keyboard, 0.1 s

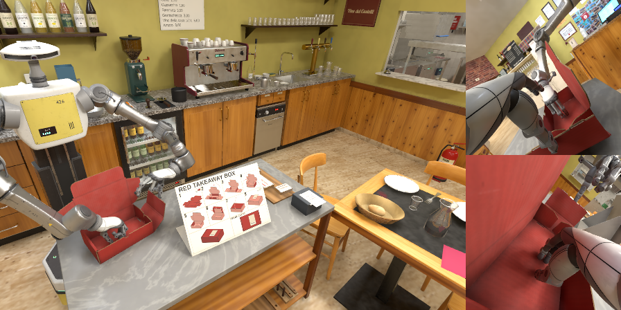R -489 904 843, 1 100 0, 69 -1 73, 21, tips 15 32 134, 26 69 136, 7 70 135, -11 43 72. L -363 765 983, -39 82 -42, 56 58 60, 104, tips 9 11 133, 26 -113 135, 7 -113 135, -11 -43 73. Base. Camera 1723, 1 49 87, 100 -3 0

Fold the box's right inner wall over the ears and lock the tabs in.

R> x4 L> d6 f2 w6 x12 thumb 0 -4 0 index 0 4 0 middle 0 4 0
